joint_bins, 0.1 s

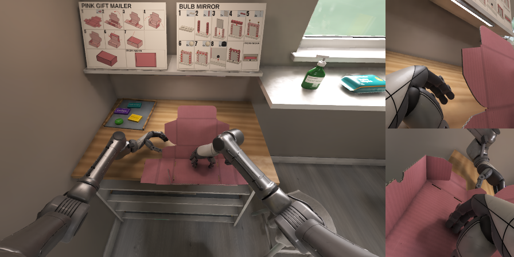R joints 29 13 -31 87 52 -75 -43, 595 -28 778, 0 0 -100, 14 99 0, 53, tips 13 17 133, 25 87 135, 6 86 135, -11 87 131. L joints 26 24 -12 64 97 -47 -16, 706 177 799, -1 -86 -52, -98 12 -18, 55, tips 13 -15 134, 25 -87 136, 7 -86 136, -12 -87 132. Torso joints 790. Base. Head 2 45. Camera 136 4 1492, 71 3 -71, 4 -100 0

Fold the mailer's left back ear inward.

128 128 128 128 128 128 128 132 128 128 128 128 128 128 128 128 128 128 128 128 124 129 126 135 130 125 140 136 128 128 128 128 128 128 128 128 128 128 128 128 128 128 128 128 128 128
